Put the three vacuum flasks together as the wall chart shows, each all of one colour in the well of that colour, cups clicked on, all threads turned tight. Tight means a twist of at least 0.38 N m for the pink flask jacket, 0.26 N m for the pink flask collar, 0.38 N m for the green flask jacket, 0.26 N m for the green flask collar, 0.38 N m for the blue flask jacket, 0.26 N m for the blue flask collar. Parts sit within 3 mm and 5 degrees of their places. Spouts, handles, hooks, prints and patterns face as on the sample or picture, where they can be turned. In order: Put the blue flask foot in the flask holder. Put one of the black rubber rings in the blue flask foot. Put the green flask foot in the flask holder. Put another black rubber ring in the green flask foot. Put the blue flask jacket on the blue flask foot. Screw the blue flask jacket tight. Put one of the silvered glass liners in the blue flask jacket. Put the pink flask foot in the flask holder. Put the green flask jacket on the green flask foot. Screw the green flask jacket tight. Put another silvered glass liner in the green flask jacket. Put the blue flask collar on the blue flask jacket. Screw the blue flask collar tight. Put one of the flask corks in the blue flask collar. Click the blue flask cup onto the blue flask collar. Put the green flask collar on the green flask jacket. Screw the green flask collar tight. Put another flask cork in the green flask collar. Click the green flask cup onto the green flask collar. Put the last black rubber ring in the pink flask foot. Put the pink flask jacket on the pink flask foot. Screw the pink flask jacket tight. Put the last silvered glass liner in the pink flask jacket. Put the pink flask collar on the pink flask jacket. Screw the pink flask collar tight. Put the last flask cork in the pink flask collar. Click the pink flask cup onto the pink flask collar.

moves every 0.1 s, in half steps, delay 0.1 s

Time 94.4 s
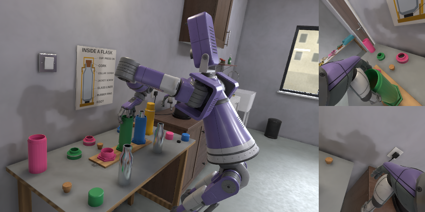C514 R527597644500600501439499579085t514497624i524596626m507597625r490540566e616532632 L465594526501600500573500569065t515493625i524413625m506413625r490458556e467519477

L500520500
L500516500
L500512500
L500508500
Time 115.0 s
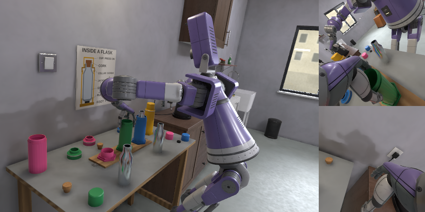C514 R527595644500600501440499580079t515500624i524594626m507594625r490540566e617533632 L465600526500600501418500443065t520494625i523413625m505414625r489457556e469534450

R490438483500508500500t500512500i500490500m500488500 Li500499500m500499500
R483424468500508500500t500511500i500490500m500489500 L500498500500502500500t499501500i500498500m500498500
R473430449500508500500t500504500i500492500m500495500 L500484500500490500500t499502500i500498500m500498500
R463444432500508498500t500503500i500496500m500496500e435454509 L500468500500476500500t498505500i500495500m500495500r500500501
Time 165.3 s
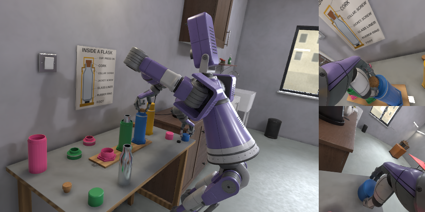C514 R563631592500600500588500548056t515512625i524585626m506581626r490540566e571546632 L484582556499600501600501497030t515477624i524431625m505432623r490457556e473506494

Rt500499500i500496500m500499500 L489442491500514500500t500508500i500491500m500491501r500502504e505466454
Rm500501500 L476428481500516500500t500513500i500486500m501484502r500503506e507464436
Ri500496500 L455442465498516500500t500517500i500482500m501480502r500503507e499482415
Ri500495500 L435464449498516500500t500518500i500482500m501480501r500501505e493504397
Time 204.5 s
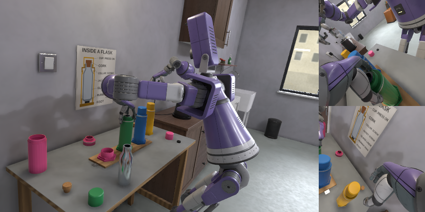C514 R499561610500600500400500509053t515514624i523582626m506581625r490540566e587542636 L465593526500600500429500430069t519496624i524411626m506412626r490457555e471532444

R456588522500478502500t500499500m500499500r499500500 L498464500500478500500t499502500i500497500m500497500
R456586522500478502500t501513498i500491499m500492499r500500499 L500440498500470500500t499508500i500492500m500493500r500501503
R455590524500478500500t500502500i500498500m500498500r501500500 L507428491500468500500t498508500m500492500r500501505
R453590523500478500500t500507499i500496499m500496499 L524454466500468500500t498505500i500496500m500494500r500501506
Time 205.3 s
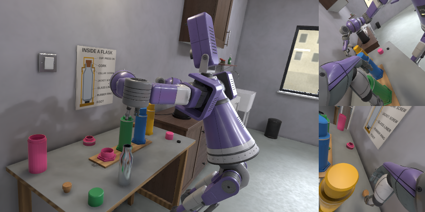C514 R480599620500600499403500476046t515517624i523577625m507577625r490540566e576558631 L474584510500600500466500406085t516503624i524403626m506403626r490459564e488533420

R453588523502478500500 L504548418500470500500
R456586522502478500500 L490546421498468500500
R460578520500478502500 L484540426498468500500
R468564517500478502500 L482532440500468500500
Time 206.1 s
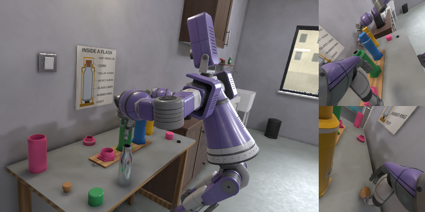C514 R467624627500600500412500452046t515516624i523577625m506577626r490540566e556567620 L471597488500600500503500400085t515503624i524403626m506403626r490460566e511540404

L500498502500500500500
R500502500t500501500 L500500500
R500510500
R502522500t500503500i500498500m500497500
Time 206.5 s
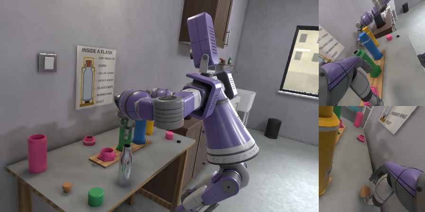C514 R467625627500600500412500452046t515517624i523577625m506577626r490540566e556567619 L471597488500600500503500400085t515503624i524403626m506403626r490460566e511540404

R502528500502500500500t500503500i500499500m500498499
R500530500t500508499i500496500m500496499r500500498
R500524500t500504500i500496500m500496500r501500500
R500518500t500503500i500496500r500500501
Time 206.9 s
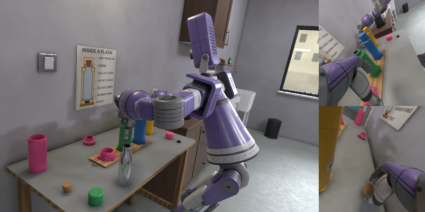C514 R467631627500600501412500452036t515523624i523573625m506573625r490540565e555570618 L471597488500600500503500400085t515503624i524403626m506403626r490460566e511540404

Rt500502501i500496501m500496501r500500501
Ri500496500m500495500
R500500500t500503500i500495500m500495500
Rt500504500i500494500m500495500
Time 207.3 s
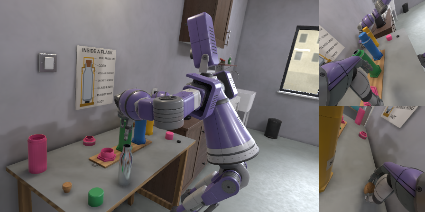C514 R467632627500600501412500452030t515524625i523569625m506568625r490540566e555570617 L471597488500600500503500400085t515503624i524403626m506403626r490460566e511540404

Rt499500500m500499500
Rt500506499i500498499m500497499
Rt501514496i499496498m500494497r500500497
Rt502522494i499492497m500491496
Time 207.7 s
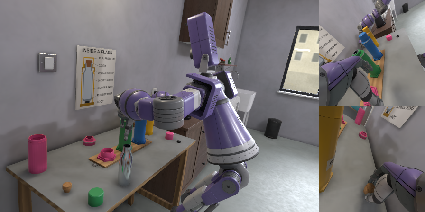C514 R467632627500600501412500452027t515525624i524567625m506567625r490540566e555570617 L471597488500600500503500400085t515503624i524403626m506403626r490460566e511540404

R500498500r500500497
R500492500i499490497m500490496r500500497
R500478500500502500500r500500497
R500464500500504500500r500500497
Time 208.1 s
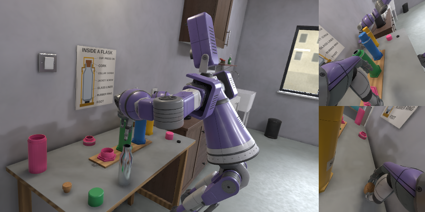C514 R467630627500600501412500453026t515526624i524567625m506567625r490540561e556569618 L471597488500600500503500400085t515503624i524403626m506403626r490460566e511540404

R498440498500504500500e516472522
R501420494500504500500r500501497
R500406484498504500500
R501406474498506500500
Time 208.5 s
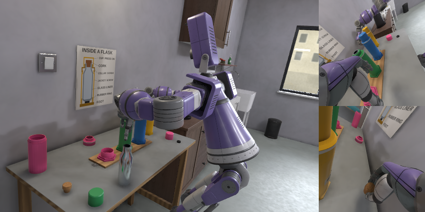C514 R467614625500600501410500456026t515526624i524567625m506567625r490541558e559563623 L471597488500600500503500400085t515503624i524403626m506403626r490460566e511540404

R500410464500506500500r500501498
R499416454500504500500
R498424439500504500500
R499434432498504500500e497472506
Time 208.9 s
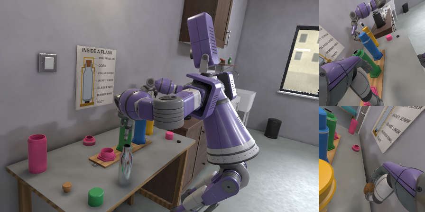C514 R467595615500600501409500459026t515526624i524567625m506567625r490542556e561557626 L471597488500600500503500400085t515503624i524403626m506403626r490460566e511540404

R498442419498504500500 Le502508502
R499452413500506500500
R499464407
R498468405498504500500
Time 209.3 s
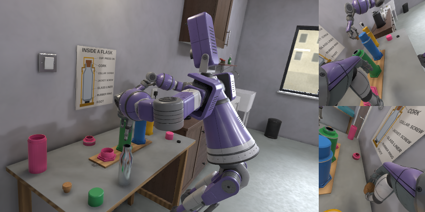C514 R467584597500600501407500462026t515526624i524567625m506567625r490542556e558553626 L471597488500600500503500400085t515503624i524403626m506403626r490460566e511541404

R498470403498504500500
R498472405498506500500
R498472403
R498472403500504500500
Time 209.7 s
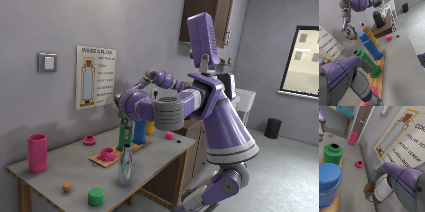C514 R466578576500600500406500466026t515526624i524567625m506567625r490542556e550551621 L471597488500600500503500400085t515503624i524403626m506403626r490460566e511541404

R498474405500506500500e451478469
R498474403500506500500
R500474403500504500500t503520494r500501500
R500474401500504500500
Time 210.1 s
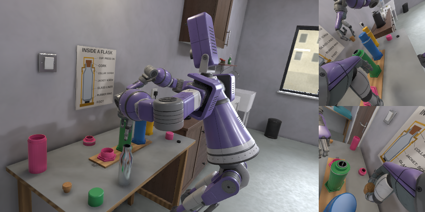C514 R466572555500600501405500469026t516526624i524567625m506567625r490542556e539547613 L471597488500600500503500400085t515503624i524403626m506403626r490460566e511541404

R498480405500504500500
R498484403500504500500
R497498407500506500500
R499512415
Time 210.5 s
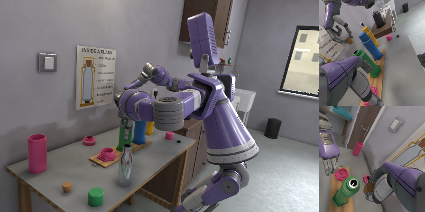C514 R465569534500600501404500473026t516526624i524567625m506566625r490543556e528544601 L471597488500600500503500400085t515503624i524403626m506403626r490460566e511541404

R500526442498504500500
R499532472498506500500
R499524490e499506494
hold
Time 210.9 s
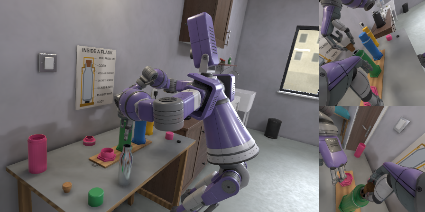C514 R465575526500600500403500476026t516526624i524567625m506566625r490543556e525547595 L471597488500600500503500400085t515503624i524403626m506403626r490460566e511541404

hold
hold
R500502502t501523493i498488497m499489496
R500504504500500498500t502527491i498486496m499487495
R500506504
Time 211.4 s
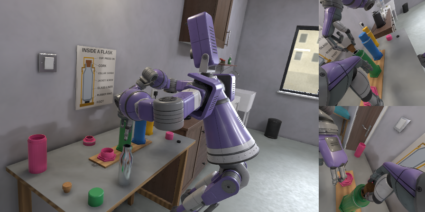C514 R465575526500600500403500476025t516526624i524567625m506566625r490543556e525547595 L471597488500600500503500400085t515503624i524403626m506403626r490460566e511540404

R500508502t502528490
R500512500
R500514500
R500514500
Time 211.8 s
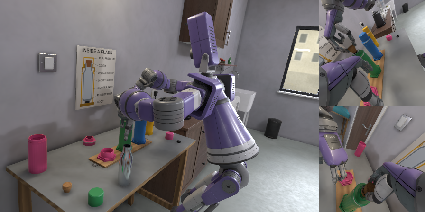C514 R465578526501600500403501476025t516527624i524567625m506566625r490543556e526548596 L471597488500600500503500400085t515503624i524403626m506403626r490460566e511540404

R500514500
R500520500
R500526500
R502530502
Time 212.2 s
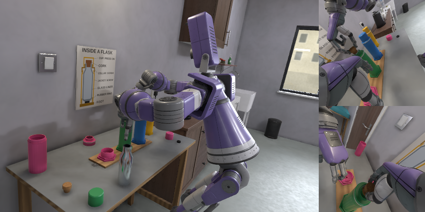C514 R465580526500600500403500476025t516527624i524567625m506566625r490543556e526549596 L472597488500600500503500400085t515503624i524403626m506403626r490460566e511540404

R502534502
R500536502
R500536502
R500534502
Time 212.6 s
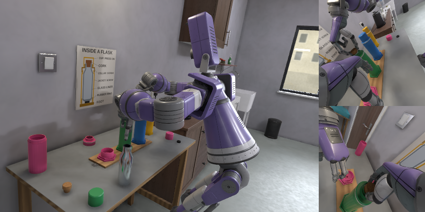C514 R465583526500600500403500476025t516527624i524567625m506566624r490543556e526551596 L472597488500600500503500400085t515503624i524403626m506403626r490460566e511540404

R502532502
R502532502
hold
hold
R502516502 L496484500
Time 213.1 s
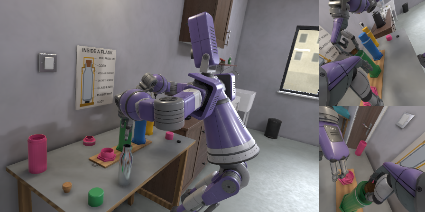C514 R465583526499600500403499476025t516526624i524566625m505566624r490543556e527552596 L472597488500600500503500400085t515503624i524403626m506403626r490460566e511540404

R502504502t501521494i499490498m500491498 L496464500
R500500500t500507498i500497499m500497499 L498442502
Rt500499500i500500499m500500499 L500422502
Rt500499500i500501500m500501499 L500416500
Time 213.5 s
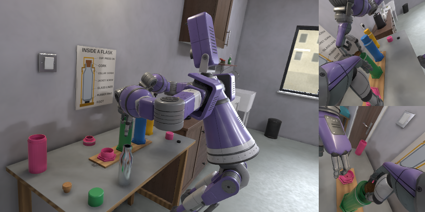C514 R465582526501600500403501476027t516525624i524567625m506566624r490543556e526551596 L471588488500600500503500400085t515503624i524403626m506403626r490460566e512540404

R500498500t500499500i500502500m500501500 L500418500
R500488500t500498500i500502500m500502500 L500434500
R500476500t500494500i499506500m500506500r500499501 L500454500
R500460500t500492500i500508500m500509500r500499505 L500478500
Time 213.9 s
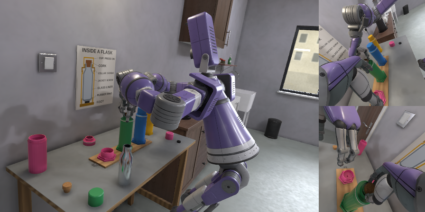C514 R465581526501600500403501476031t516523624i524569625m506568624r490543556e526550596 L471572488500600500503500400085t515503624i524403626m506403626r490460566e510539405

R500450500500500502500t500494500m500507501r500499505 L500494500
R500456498m501504501r500499505e494468499
R500466500i500502500r500499505
R500482500r500499505
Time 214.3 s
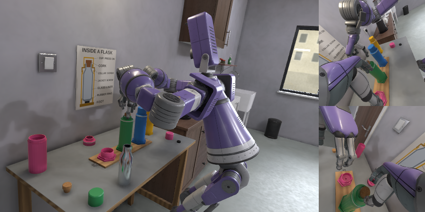C514 R465571526500600500403500476046t515516624i524577625m506577625r490541562e525544595 L471570488500600500503500400085t515503624i524403626m506403626r490460566e510539405

R500494500m500501500
hold
hold
B500502500
B500507500
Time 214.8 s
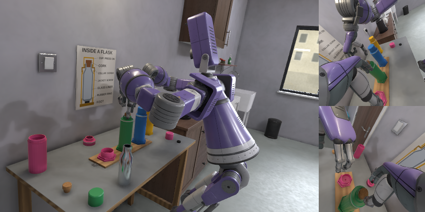C514 R465570526500600500403500476047t515516624i524577625m506578625r490541566e525543595 L471570488500600500503500400085t515503624i524403626m506403626r490460566e509539404

B499514500
B499521500
R498500496502500500500 B499527500
B498531500
